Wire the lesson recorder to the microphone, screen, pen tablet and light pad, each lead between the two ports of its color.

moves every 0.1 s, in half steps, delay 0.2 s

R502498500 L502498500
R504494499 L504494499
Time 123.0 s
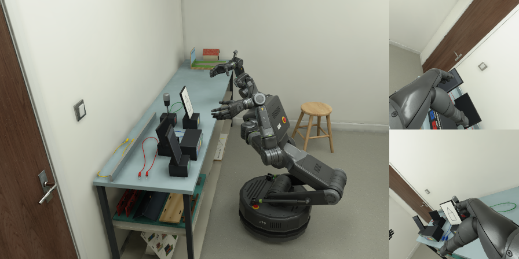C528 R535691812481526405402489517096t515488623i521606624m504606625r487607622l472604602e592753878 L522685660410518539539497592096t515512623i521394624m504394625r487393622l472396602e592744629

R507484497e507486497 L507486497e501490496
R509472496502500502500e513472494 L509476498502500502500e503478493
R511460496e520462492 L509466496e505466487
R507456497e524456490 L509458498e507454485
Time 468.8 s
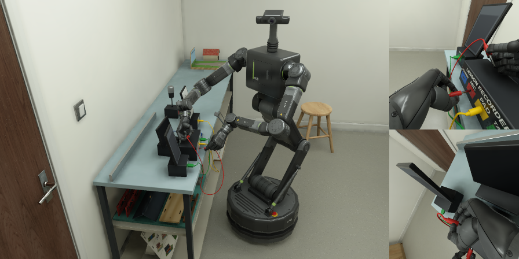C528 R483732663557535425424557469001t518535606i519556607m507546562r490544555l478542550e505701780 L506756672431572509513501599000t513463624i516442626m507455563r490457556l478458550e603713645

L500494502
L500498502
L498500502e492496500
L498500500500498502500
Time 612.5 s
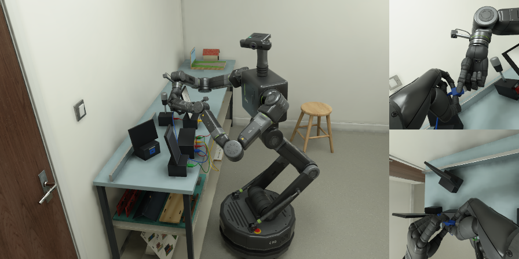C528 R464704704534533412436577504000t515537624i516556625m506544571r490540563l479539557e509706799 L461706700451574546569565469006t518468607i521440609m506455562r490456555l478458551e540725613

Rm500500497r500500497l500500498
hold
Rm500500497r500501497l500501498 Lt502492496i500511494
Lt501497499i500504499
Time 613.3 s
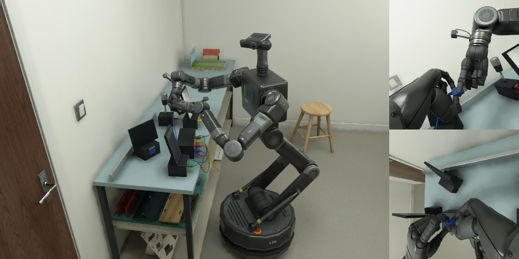C528 R464704704534533412436577504000t515537624i516557625m507544564r490541557l478541552e509706799 L461706700451574546569566469008t518470607i520438609m506455562r490456555l478458551e540725612

Rm500501499r500502499l500501499 Lt500505499i500494499m500501502r500501501l500501501
Lt499504499i498495499m500501505r500503503
Lt499501500i498497500m500501506r500501505l501502505
Lt499499500i498500500m500500506r500501504l501501504
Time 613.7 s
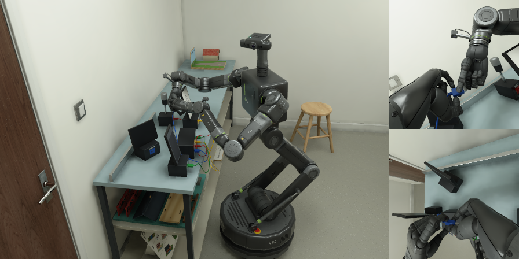C528 R464704704534533412436577504000t515538624i516557625m507545563r490543556l478542551e509706799 L461706700451574546569566469015t518475606i520433608m506456565r490458557l478459551e540725612

Lm500500506r500501506l501501506
Li499501500m500501505r500501505
Lt500499500r500501505l500501504
Lm500500502r500500502l500500502
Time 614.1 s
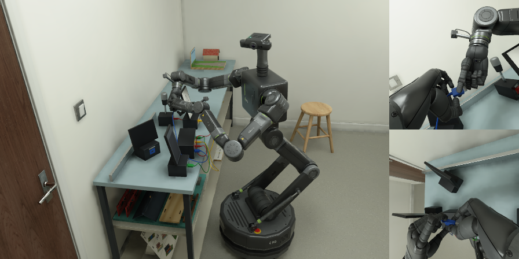C528 R464704704534533412436577504000t515538624i516557625m507545563r490543556l478542551e509706799 L461706700451574546569565469014t517474606i518433608m506456572r490459563l479461557e540725613

Lr500500501
hold
L502498500500502498500t499504500i499496500
L504500503503504496500
L504500503505506493500
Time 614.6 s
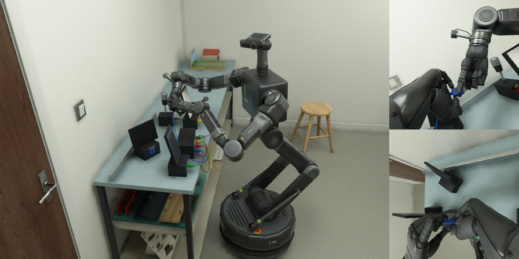C528 R464704704534533412436577504000t515538624i516557625m507545563r490543556l478542551e509706799 L461706700451574547569565469013t517473606i517433608m506456574r490460566l479461560e540725613

L506502503506508491500t500501500
L503500505506510491500
L505502505504510491500
Rt504530486 L504502503503506493500
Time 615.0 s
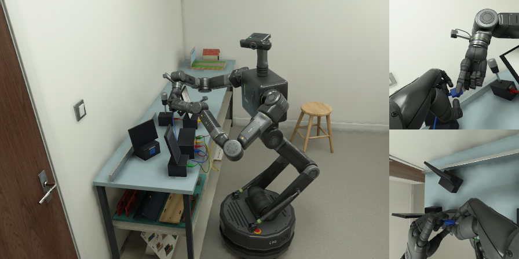C528 R464704704534533412436577504000t515538624i516557625m507545563r490543556l478542551e509706799 L462706701458575552571562467019t517477606i517429608m506456574r490460566l479461560e539723611

hold
hold
Lm500501501
hold
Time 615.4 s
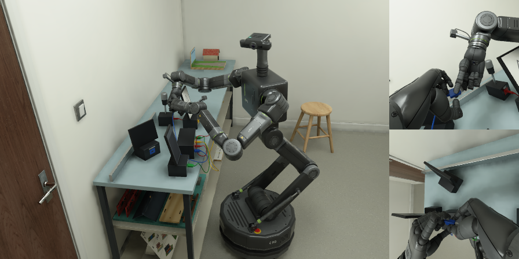C528 R464704704534534412436577504000t516538624i516557626m507545563r490543556l478542551e509706799 L462707702462575554572560466019t517477606i517429608m506456574r490460566l479461560e539722611

Lt500497500i500503500
Lt501495500i501506500
hold
Li501506500
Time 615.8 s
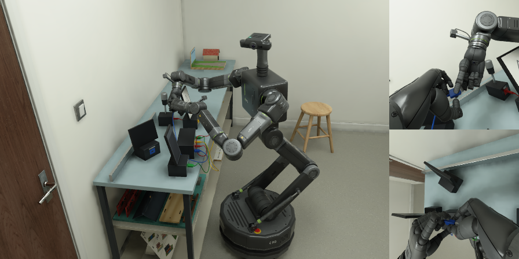C528 R464704704534534412436577504000t516538624i516558626m507545563r490543556l478542551e509706799 L462707702462575554572560466016t517476606i517431608m506457574r490460566l479461560e539722611

Li500506500
Lt500499500i501506500
Lt500498500i500501499m500499500
Lt500496500i500500499
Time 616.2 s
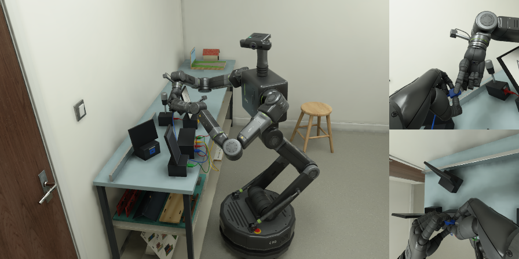C528 R464704704534534412436577504000t516538624i516558626m507545563r490543556l478542551e509706799 L462707702462575554572561466009t518471606i518438609m506457574r490460566l479461560e539721611

R502496498 Lt500498500i500502499
Lt501492496i502511495m500500499r500500499l500500499
Rt503529487i506469484 Lt502483491i504520489m500500497r500500497l501500497
Lt503476486i506524483m500500497
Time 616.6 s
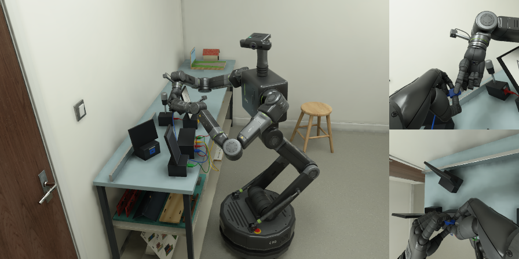C528 R464704704534533412436577504000t516538624i516558626m507545563r490543556l478542551e509706799 L462707702462575554572560466007t518470607i518438608m506456573r490460566l479461560e539721611

Lm500500497r500500497
Lt503476485i506525483m500500497r500500497l501500498
Lm500500497l500500498
Lm500500497r500500497l500500498
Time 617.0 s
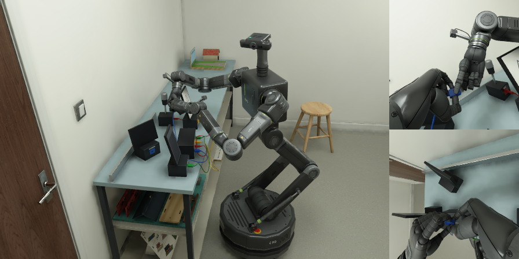C528 R464704704534533412436577504000t516538624i516558626m507545563r490543556l478542551e509706799 L462707702462575554572561466006t518469606i518439608m506456569r490460562l479461557e539722611

Lm500500497r500500497l500500498
hold
Rt501519492i503479491 Lm500500497r500499498l500499498
Rt500505499i501495499
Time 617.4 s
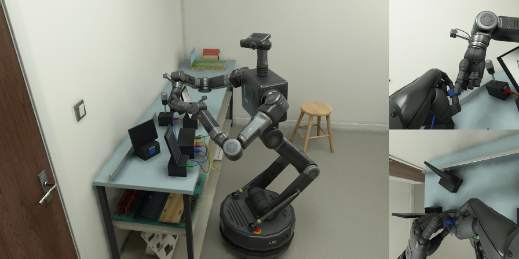C528 R464704704534533412436577504000t516538624i516558626m507545563r490543556l478542551e509706799 L462707702462575554572561466005t518468606i518438609m506456566r491460559l479461554e539722611

Rt499499500i497501500
Rt499499500 Lm500499499r499499499l500499499
Rt500498499i498501499 Lt503480488i505524484r499499498
Rt501498500i499501499 Lt502483490i504519488m500499498l500499498
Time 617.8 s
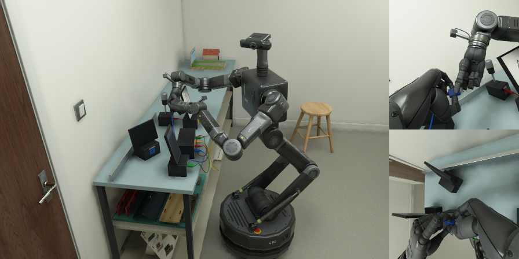C528 R464704704534533412436577504001t515536625i517560627m507545563r490543556l478542551e509706799 L462707702462575554572560466005t518468606i518439608m506456563r490459557l479459552e539722611

Rt500494500i498504499m500500502r500499502l500499501 Lt501488493i503515492r500499498
Ri498505499m500497504r500496504l501497503 Lt500490494i502513493l500499499
Ri499503500m500499505r500499505l500499504 Lr500498499
Ri500499500m500499508r500499503l500499503 Lm500500501r500499500
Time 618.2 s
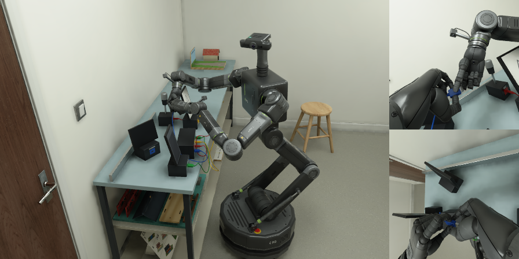C528 R464704704534533412436577504007t515532624i515564625m507544565r490542558l478541552e509706799 L462707702462575554572560467006t518468606i518439608m506455561r490458555l478458550e539722611

Ri500498500r500501505l501499506
Rm500500505
hold
Rm499500502r500500502
